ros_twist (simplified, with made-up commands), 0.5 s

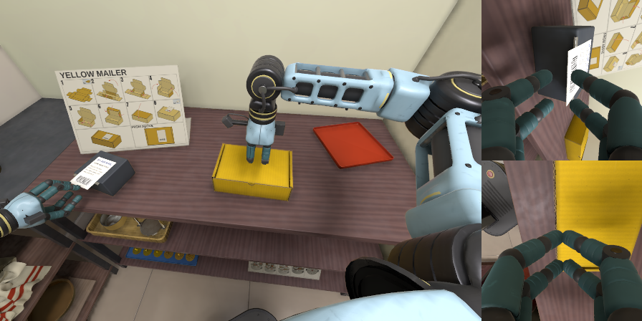R 443 -232 175, 0 0 -100, 83 -55 0, 0, tips 19 -5 131, 19 8 131, -19 8 130, -19 -5 130. L 631 276 79, 63 -65 -42, 29 -31 91, 18, tips 19 17 131, 19 -17 131, -19 -17 131, -19 17 131. Base. Camera 126 -33 573, 61 -29 -74, -42 -91 0

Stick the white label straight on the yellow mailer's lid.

right_twist: {linear: {x: 0.000, y: 0.000, z: 0.000}, angular: {x: 0.00, y: 0.00, z: 0.00}}
right_gripper: {position: 0.000}
right_thumb: {thumb_x: 0.000, thumb_y: -0.003, thumb_z: 0.000}
right_index: {index_x: 0.000, index_y: 0.002, index_z: 0.001}
right_middle: {middle_x: 0.000, middle_y: 0.000, middle_z: 0.000}
right_ring: {ring_x: 0.000, ring_y: 0.000, ring_z: 0.000}
left_twist: {linear: {x: 0.029, y: -0.026, z: 0.003}, angular: {x: 0.00, y: 0.00, z: 0.00}}
left_gripper: {position: 0.009}
left_thumb: {thumb_x: 0.000, thumb_y: -0.010, thumb_z: 0.000}
left_index: {index_x: 0.000, index_y: 0.009, index_z: 0.000}
left_middle: {middle_x: 0.000, middle_y: 0.011, middle_z: 0.000}
left_ring: {ring_x: 0.000, ring_y: -0.011, ring_z: 0.000}
cmd_vel: {linear: {x: 0.000, y: 0.000}, angular: {z: 0.000}}
